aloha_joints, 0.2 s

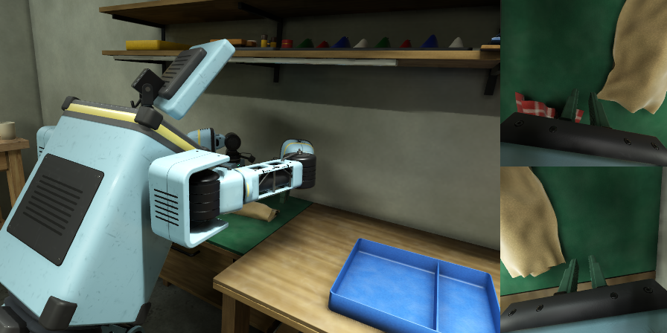R joints 124 21 -94 57 96 -83 -58, 674 -165 46, 4 10 -99, 100 7 5, 20. L joints 119 11 -84 58 86 -87 -40, 654 66 44, 5 -9 -99, -100 -7 -4, 20. Torso joints 323. Base. Camera -428 -712 513, 81 53 -27, 56 -83 5
[2.079, 0.195, -1.462, 1.010, 1.497, -1.518, -0.695, 0.19, 2.170, 0.361, -1.645, 0.992, 1.683, -1.442, -1.018, 0.19, 0.323, 0.000, 0.000, 0.000]

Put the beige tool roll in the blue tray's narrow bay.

[2.087, 0.212, -1.454, 1.034, 1.506, -1.536, -0.687, 0.21, 2.184, 0.360, -1.649, 1.022, 1.678, -1.462, -0.986, 0.29, 0.323, 0.000, 0.000, 0.000]
